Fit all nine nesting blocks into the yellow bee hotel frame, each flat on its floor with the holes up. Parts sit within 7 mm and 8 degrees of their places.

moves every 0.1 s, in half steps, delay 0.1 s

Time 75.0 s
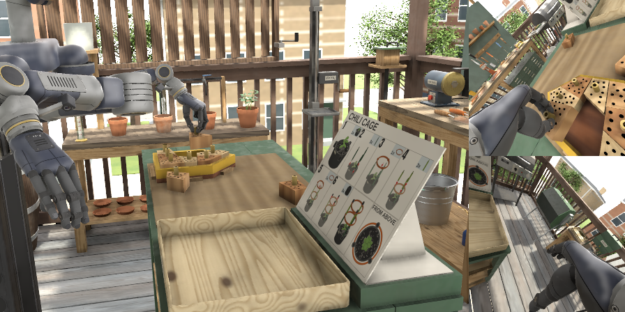C515 R427576449503600497575495434096t515488623i521606624m504606625r487607622l472604602e443539527 L461600712505600498406505534008t515465624i524443625m506442625r490457556l478458551e359562719

hold
hold
L498502500502504496500
L498508500501506494500
L498512500
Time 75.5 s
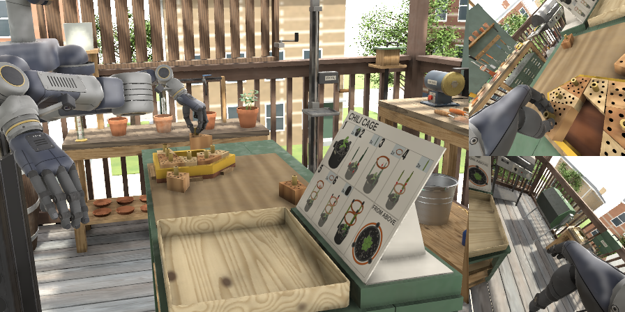C515 R427576449503600497575495434096t515488623i521606624m504606625r487607622l472604602e443539527 L461601712507600499407507536008t515465624i524443625m506442625r490457556l478458551e359563719

L498514498500500498500
L500524500
L502534502
L508534503e510512499
L515528504
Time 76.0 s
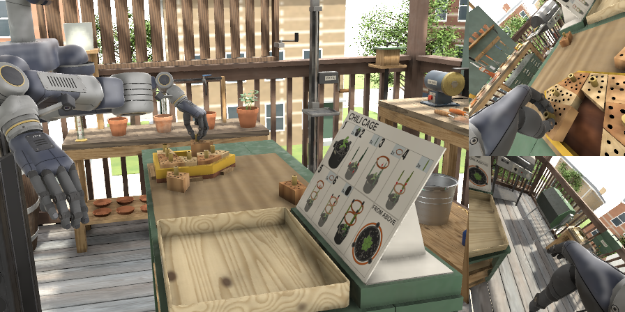C515 R427576449503600497575495434096t515488623i521606624m504606625r487607622l472604602e443539527 L462608712508600498407508536008t515465624i524443625m506442625r490457556l478458551e358568718

L519522504
L519518504
L513514505
L506508501
L500506500
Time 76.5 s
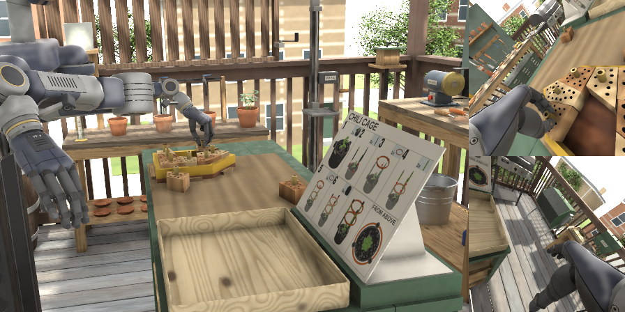C515 R427576449503600497575495434096t515488623i521606624m504606625r487607622l472604602e443539527 L467614713508600498407508536008t515465624i524443625m506442625r490457556l478458551e363570718

L498504500
Lt500490497m499505498
hold
L498498498
hold
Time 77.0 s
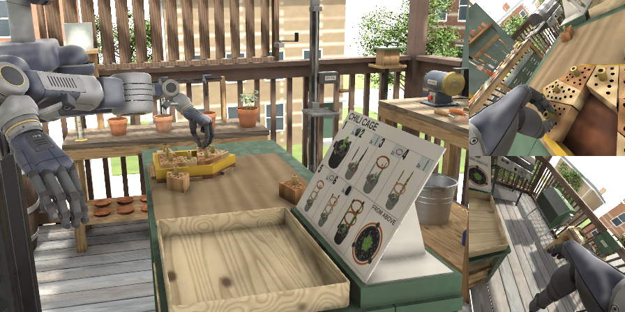C515 R427576449503600497575495434096t515488623i521606624m504606625r487607622l472604602e443539527 L467615714508600498407508536008t515465624i524443625m506442625r490457556l478458551e363571718

Lt500492498i499503499m500504499
Lt500497500i500501500m500501500
L498496498t500501500i500499500m500499500
Lt500502500i500498500m500498500
L498496500t500503499i500497499m500497499
L498490500t500504500i500496500m500496500
L498482498t500505500i500494500m500494500r500502503l500502504
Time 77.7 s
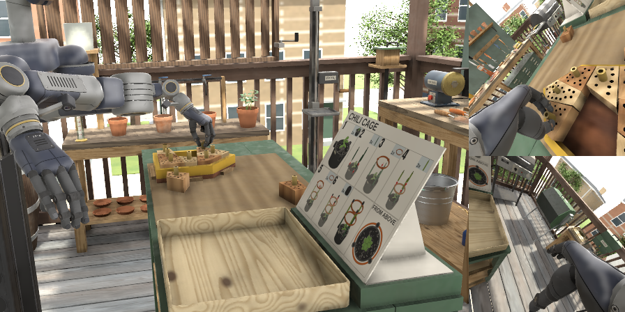C515 R427576449503600497575495434096t515488623i521606624m504606625r487607622l472604602e443539527 L467614714508600498407508536014t515468624i524440625m506439625r490457556l478458551e363571718

L498470498r500503504l500501503
L498460496i500497500m501497500r500500505l501502506e503476508
L494460485500502500500r500501503l501500503e499472508
L488466467r500500502l500500503
L481480442500504500500r500500502l500500502
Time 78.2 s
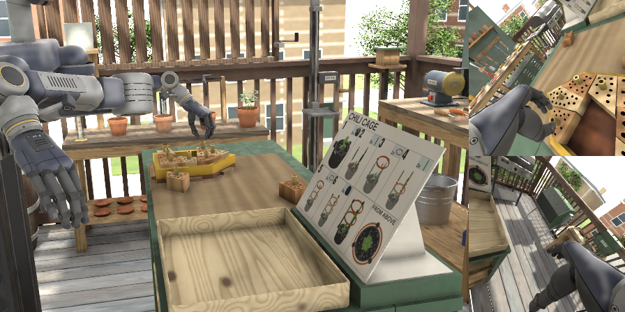C515 R427576449503600497575495434096t515488623i521606624m504606625r487607622l472604602e443539527 L467606711508600498408508537024t515473624i524434625m506434626r490459562l478460556e363566719

L476494418500506500500r500499503
L472500397500508502500r500500502e488494499
L466498383500508502500r500500502l501500501e492488501
L464498375500508502500e500490502
L464500375498508502500r500501501l500501501e512494503
